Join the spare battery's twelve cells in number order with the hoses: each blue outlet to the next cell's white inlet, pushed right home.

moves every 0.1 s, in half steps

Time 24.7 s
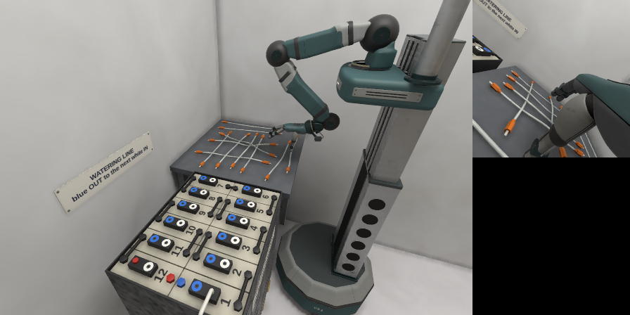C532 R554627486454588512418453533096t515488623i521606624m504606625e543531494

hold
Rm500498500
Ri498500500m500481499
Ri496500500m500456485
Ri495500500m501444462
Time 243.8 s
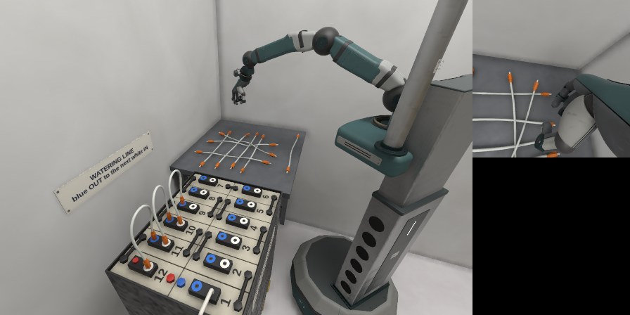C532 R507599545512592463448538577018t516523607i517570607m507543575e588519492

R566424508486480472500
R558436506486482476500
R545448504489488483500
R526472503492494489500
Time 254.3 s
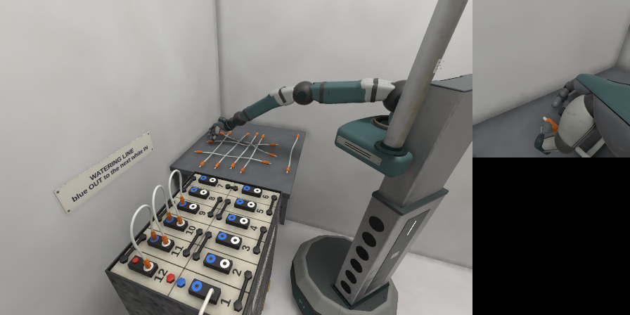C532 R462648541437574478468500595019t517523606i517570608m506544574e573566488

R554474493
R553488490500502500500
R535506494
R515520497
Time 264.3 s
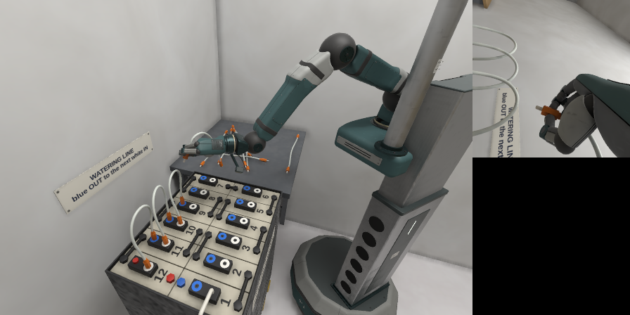C532 R457593403409535523459441430001t517535605i519557608m506545563e574520429

R496610482508498493500
R504616502513500489500
R507612508518500484500
R509598512518500483500
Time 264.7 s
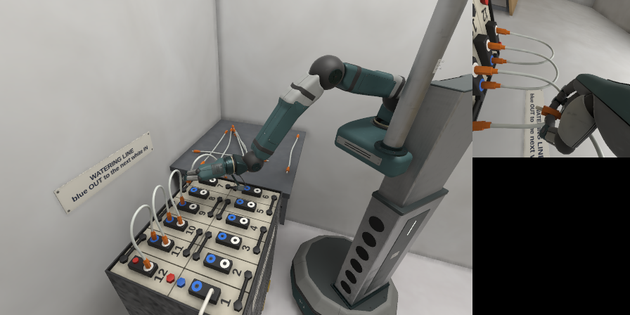C532 R458617403413541527455452425001t517535605i519557608m506545563e568534427

R509580512518500484500
R506554510514500487500
R505534507509500491500
R503516504505500496500
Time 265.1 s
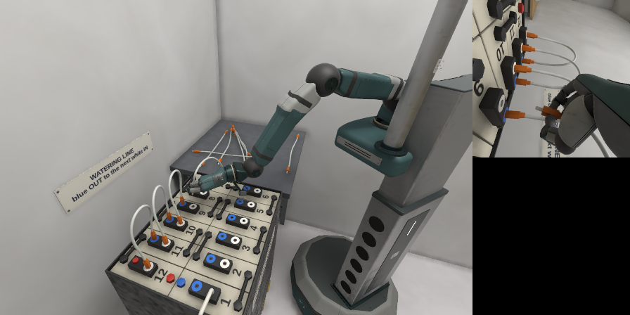C532 R459627405416545530452463421001t516535605i519557607m506545563e567540427

R502506501
R500500500501500498500
hold
hold
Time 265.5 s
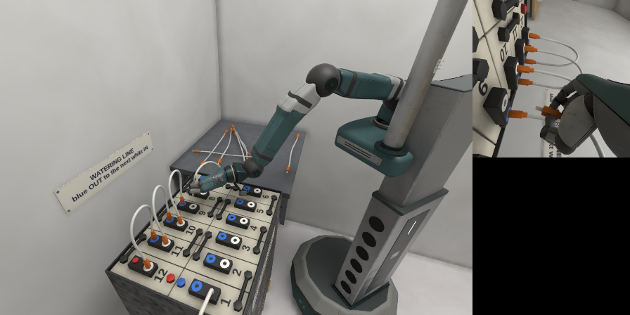C532 R459628405416545530451463421001t516535605i519557607m506545563e567540427

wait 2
R502498501
Rt505520488
R502498501
hold
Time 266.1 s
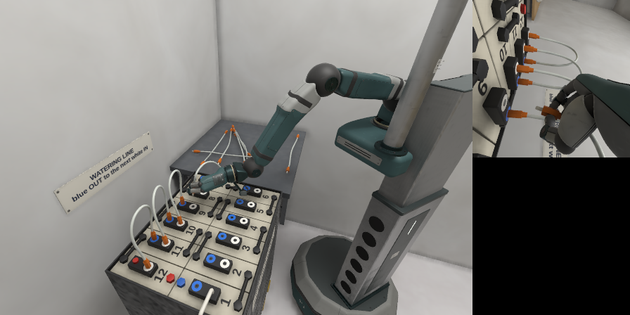C532 R459628405416545530451463421001t517535605i519557607m506545563e567540427

hold
R499508497505500496500
R497516496510498490500
R497526494516496484500
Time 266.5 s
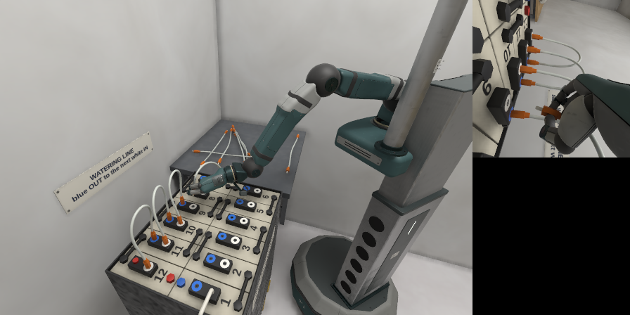C532 R459629405417547531451467419001t517535605i519557607m506545563e567540427

R495532493519496481500
R498532492518494483500
R497526494515496485500
R498518495511496488500
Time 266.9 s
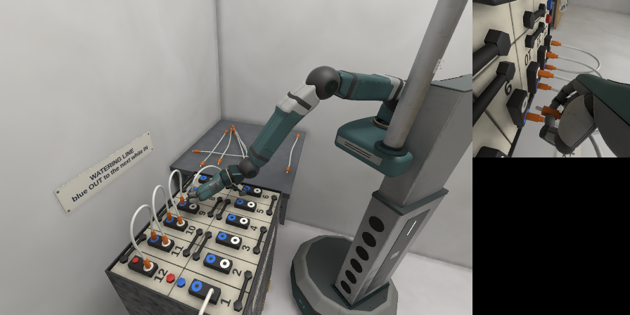C532 R458636404422552535451484415001t517535605i519557607m506545563e567542426

R499510497507498490500
R499504497
hold
hold
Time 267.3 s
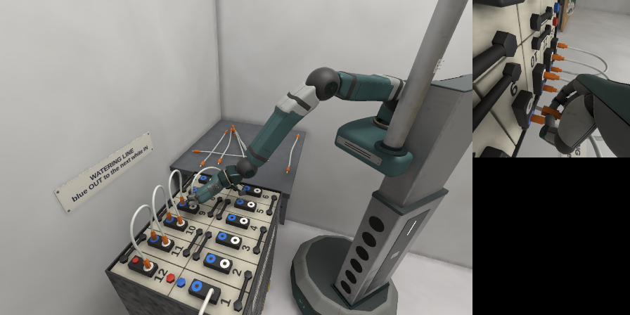C532 R458637403424554536451488414001t517535605i519557607m506545563e567543425

hold
R500504500505498496500
R497508501508498493500
R497510501506498494500
R500510500
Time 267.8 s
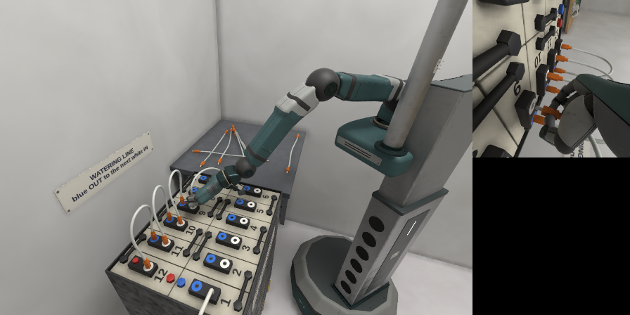C532 R457639403425555537452493413001t517535605i519557607m506545563e566543425

R500510500
R500508500
R500508500
R500508500
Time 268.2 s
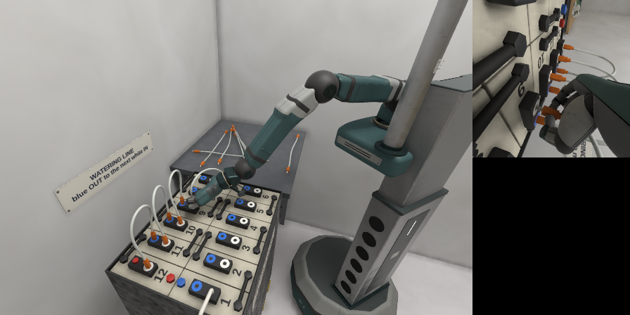C532 R457640403425556537452493413001t517535605i519557607m506545563e566545425

hold
hold
hold
R502506501
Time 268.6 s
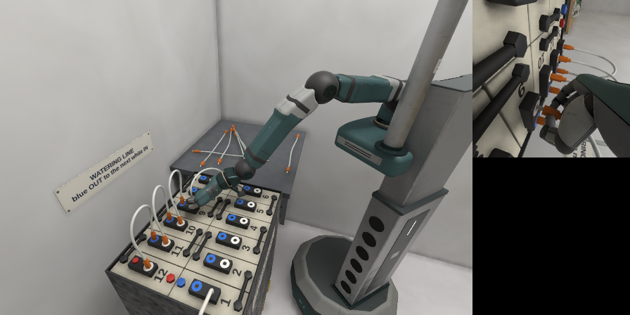C532 R457640403425556537452493413001t517535605i519557607m506545563e566545425

hold
R502500501
R501494503
R503494504t505520488i505478482
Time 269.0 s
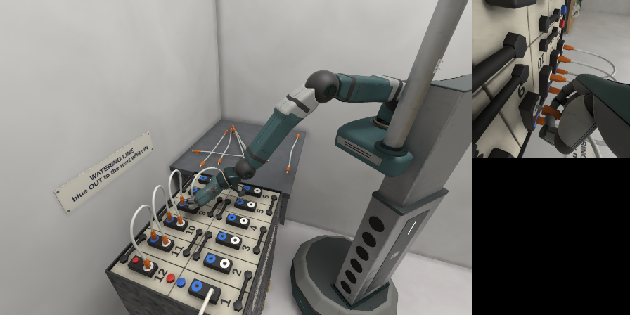C532 R458640403426556537452493413001t518535605i519557606m506545563e566544425

R504496505
R505502503t504519489i505479483
R502504501t502516492i504482487m500501499
R500508500t501512495i503485490m500501498
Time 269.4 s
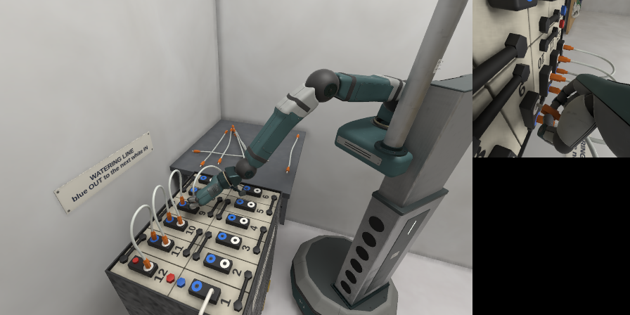C532 R458640404426556537451493413002t520534606i519556606m506545562e566544425

R500508500t501508497i503488493
Rt501509496
Rt501513493i503486490m500499501
Rt502516491i504484489
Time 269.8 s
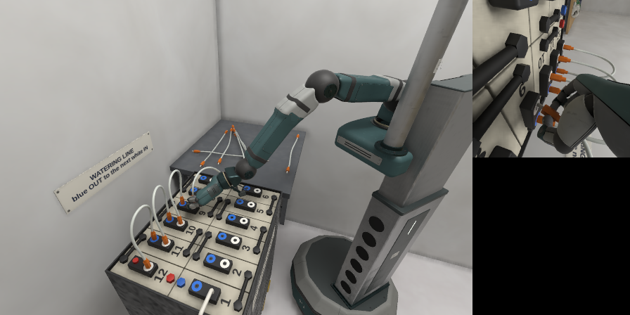C532 R458640403425556537451493413003t519533607i519556606m506546561e566544425

R502508501t502519489i504482487
R502506501t503522486i505480484m500500501
R502502501t503523485i505479483
R501496503t503525485i506477483
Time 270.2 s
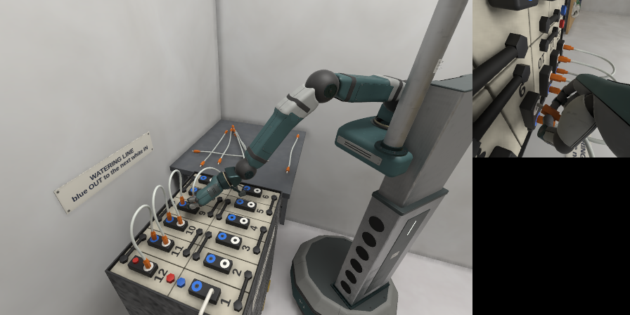C532 R458640403426556537451493413002t519534606i519556606m506545562e566544425

R495494504
R490496506t502523487i505478484
R493502505500500500500t501520489i504480487m500500499
R496506503t501516492i504483490m500501498
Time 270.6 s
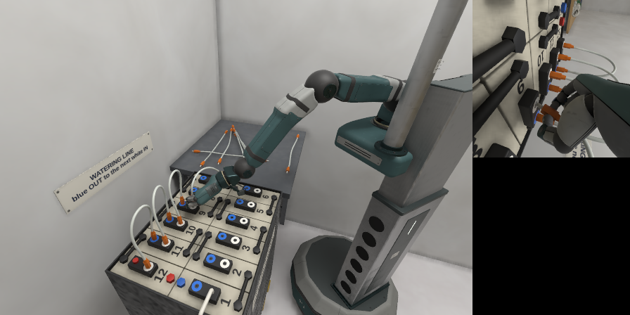C532 R457640404426556537451493413002t519534606i519556607m506545562e566545426

R500506500t500512494i502487492
R500506500i503487492m501500500
Rm500499501
Rt501516491i503484489
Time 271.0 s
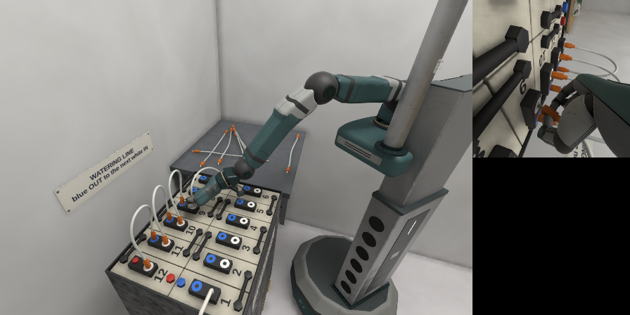C532 R457641404426556537451493413003t519533607i519556607m507545561e566546426

Rt501519489i504482488m500500501
Rt502521487i505480486
Rt502525484i505478483
R503504499505498496500t503526483i506477482
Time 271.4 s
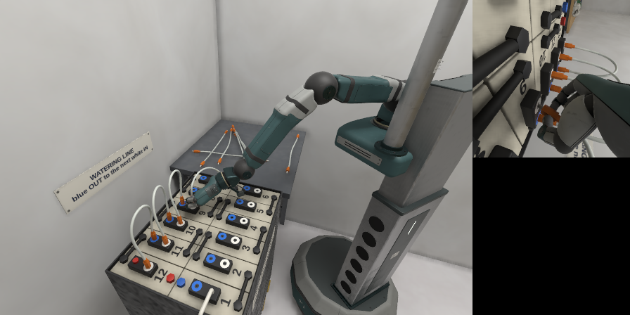C532 R457641404426556537451493413002t519534607i519556607m507545562e566546426

R503504495508496493500
R504504493512494491500
R507506492510494490500
R506508494
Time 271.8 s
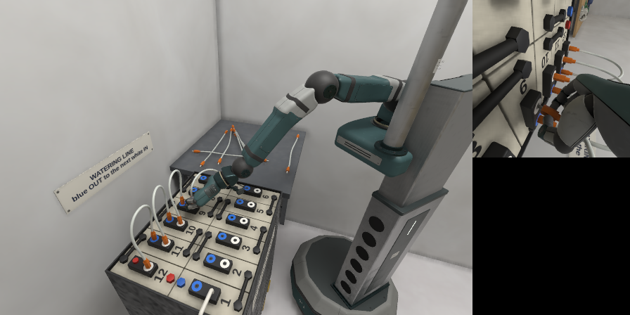C532 R457641403428557539453501411002t519534606i519556607m507545562e566545425

R506512497
R507518499
R507520499
R509520500
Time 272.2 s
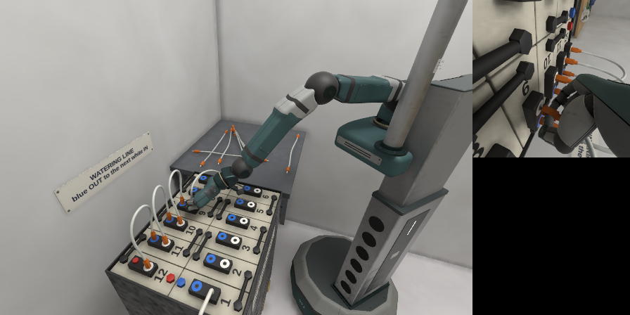C532 R457642403428557539454501411002t518534606i519556607m507545562e566546425

R511524501
R511528501502500496500
R511530501t504525482
R511532501
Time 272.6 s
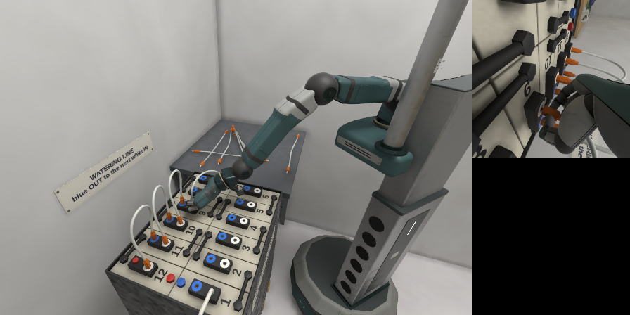C532 R457643403428557539454501411001t517535606i518557608m507545562e566547425

R509532500
hold
hold
R504512500
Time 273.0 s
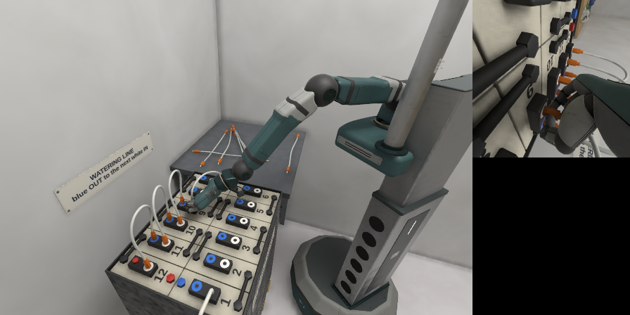C532 R457644403427557539454501411001t517535605i518557608m507546562e566547425

R501500498
R500498500
hold
hold
Rt502513493i503486492
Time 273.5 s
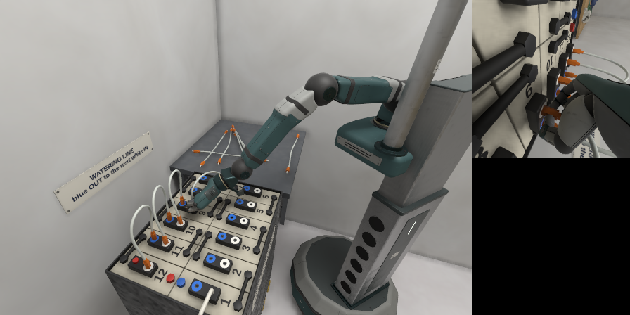C532 R457643403428558539454502411001t518535606i518557608m507546562e566546425

Rt499500500i500499500
Rt500498500i500502500
Rt500496500i500503500
Rt500490499i499510499m500499503
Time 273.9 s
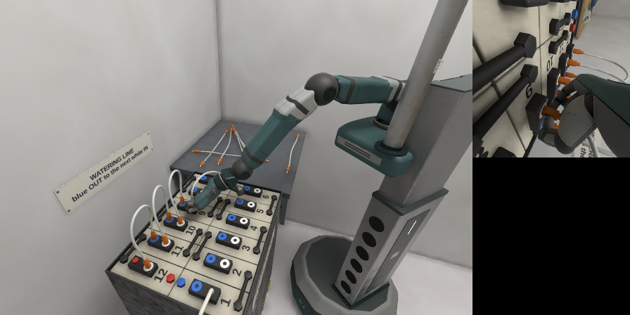C532 R457643403428558539454503411006t517532606i518560608m507545562e566546425

R500500500t500488500i499512499m500498507
Rt500493500i499509499m500498506
Rt500500501i500502500m499499509
R507494499496502498500t500503500i500499500m499500508
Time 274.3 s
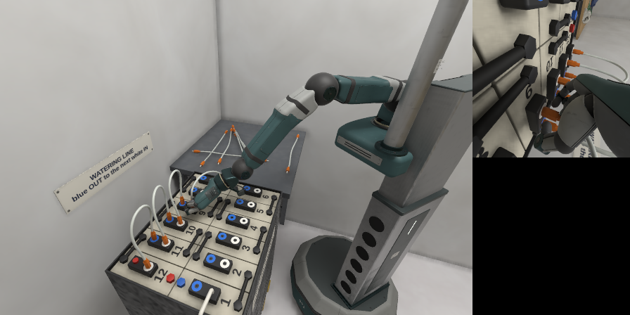C532 R458643403428558539454503411017t517524607i517569607m506543569e566546425

R522484498491504495500m499501508
R539470499482510490500m500501507
R556462505476514485500m500501502
R565458515473518483500m500500499
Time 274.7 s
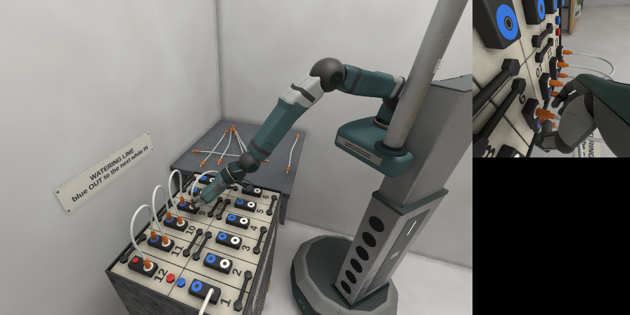C532 R467638403436568536447495415016t517526606i517569607m506544576e568536425

R565458522473520483500
R563460530473522483500
R562464533476524482500
R559468539475524484500
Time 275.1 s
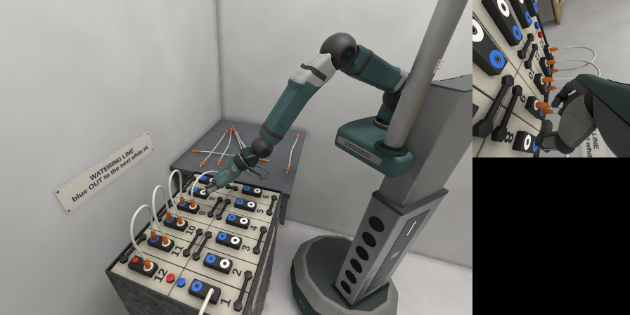C532 R480630408450581531434487426016t517526606i517569607m506544575e574520428

R557472542475526484500
R553474545475526484500
R551476548476528485500
R548480551478528486500
